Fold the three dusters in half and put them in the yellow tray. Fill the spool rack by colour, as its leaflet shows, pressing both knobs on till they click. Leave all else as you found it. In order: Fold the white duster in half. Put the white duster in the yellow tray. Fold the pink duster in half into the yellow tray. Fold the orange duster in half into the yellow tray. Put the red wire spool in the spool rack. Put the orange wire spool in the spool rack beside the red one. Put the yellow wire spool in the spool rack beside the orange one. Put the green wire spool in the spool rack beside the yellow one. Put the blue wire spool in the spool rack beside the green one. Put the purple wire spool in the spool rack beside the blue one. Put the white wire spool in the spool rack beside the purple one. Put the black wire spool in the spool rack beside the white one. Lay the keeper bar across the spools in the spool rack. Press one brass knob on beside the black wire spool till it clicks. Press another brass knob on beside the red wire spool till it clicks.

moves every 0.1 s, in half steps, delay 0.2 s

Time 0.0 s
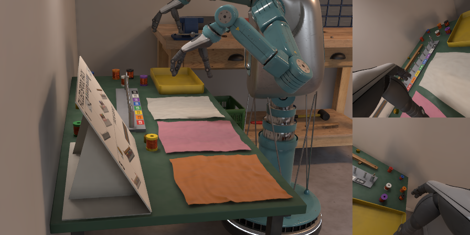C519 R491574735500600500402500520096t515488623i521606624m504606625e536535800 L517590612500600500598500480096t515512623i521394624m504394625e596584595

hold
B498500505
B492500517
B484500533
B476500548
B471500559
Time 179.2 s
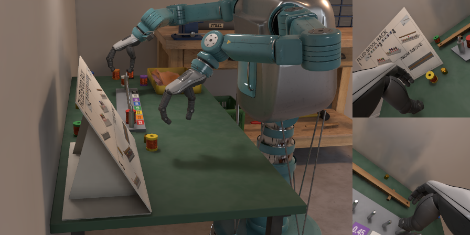C519 R449603675493600500400493500051t515514625i521580626m504580626e501558743 L506604544500600500589500546051t515486624i521420625m504420625e591549516

R474500603500522500500
R474500603500522500500
R474500603500524500500
R474500603500524500500e529486536
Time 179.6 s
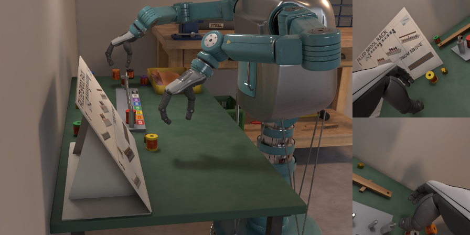C519 R444603697493600501402493517051t515514625i521580626m504580626e508557754 L506604544500600500589500546051t515486624i521420625m504420625e591548516

R474502603500524500500e527486533
R474504603501524502500e523490526
R476514602502520499500
R477524599500516500500
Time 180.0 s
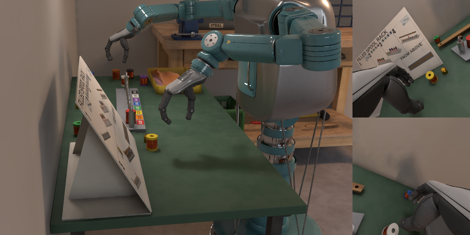C519 R438603718493600502406493534051t515514625i521580626m504580626e515555762 L507604544500600500589500546051t515486624i521420625m504420625e591548516

R481544592500510500500
R486560579
R490568553
R495566526501500502500
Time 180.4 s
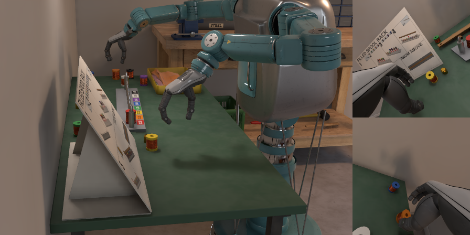C519 R434610738494600503410494543051t515514625i521580626m504580626e520555767 L507604544500600500589500546051t515486624i521420625m504420625e591548516

R498554508
R499540503
R500522500
hold
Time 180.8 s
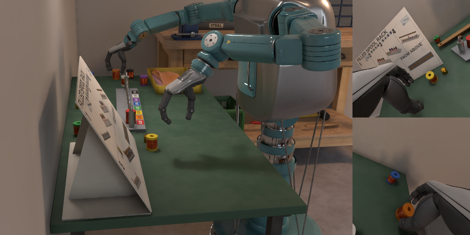C519 R433622744494600503410493543051t515514625i521580626m504580626e521559767 L507604544500600500589500546051t515486624i521420625m504420625e591548516

hold
hold
Rt500507500i500495500m500495500
hold
Ri500495500m500495500
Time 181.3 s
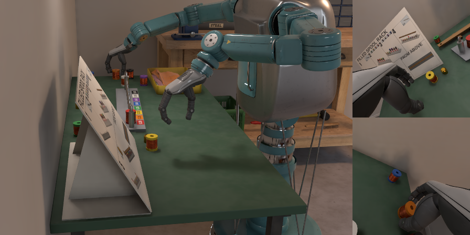C519 R433624744494600503410493543051t515514625i521580626m504580626e521560767 L507604544500600500589500546051t515486624i521420625m504420625e591548516

Rt500505500i500494500m500495500
Rt500504500i500494500m500495500
Rt500504500i500494500m500495500
Rt500505500i500493500m500495500
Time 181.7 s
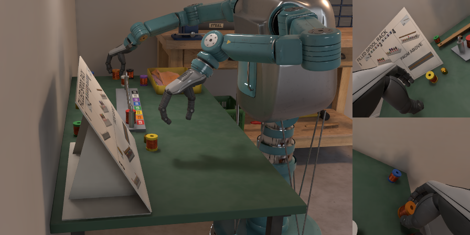C519 R433624744494600503410493543037t515521625i521573626m504573626e521560767 L507604544500600500589500546051t515486624i521420625m504420625e591548516

Rt500505500i500494500m500494500
Rt500505500i500499500m500500499
Rt500505499i500496499m500498499
Rt500510497i499493497m500497498
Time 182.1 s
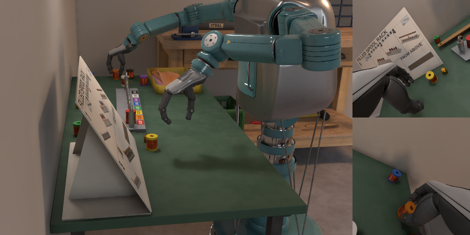C519 R433624744494600503410493543028t515524625i521567626m504568626e521560767 L506604544500600500589500546051t515486624i521420625m504420625e591548516

Rt501513496i499489497m500494498
hold
Rt501513497m500495499
hold
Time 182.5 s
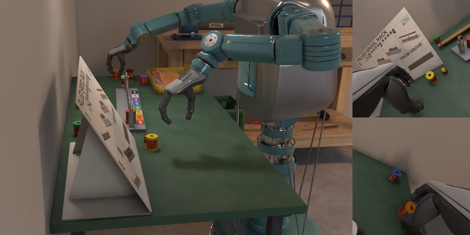C519 R433624744494600503410493543026t515526624i521566625m504568625e521560767 L506604544500600500589500546051t515486624i521420625m504420625e591548516

R500500500
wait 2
R500484500
R500464500
R500440500
